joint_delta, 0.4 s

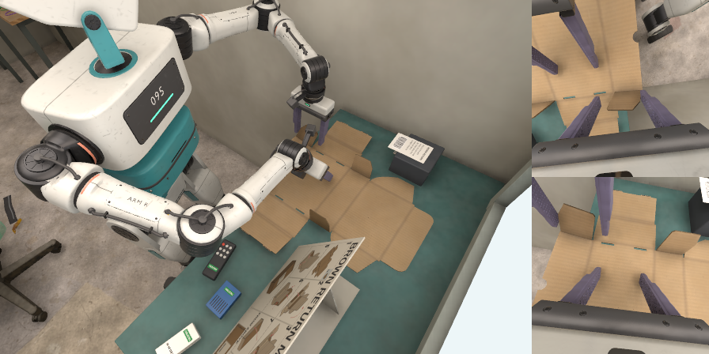R joints 73 1 -95 74 -108 49 5, 486 182 19, 18 51 -84, 95 -33 0, 84. L joints 76 60 -85 107 82 -87 -62, 428 293 58, -2 1 -100, -94 33 2, 86. Torso joints 336. Base. Camera 590 -421 826, -25 53 -81, 94 34 -7

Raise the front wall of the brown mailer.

R483482482477495501498501 L527441520421515476476497 T498 B500500500
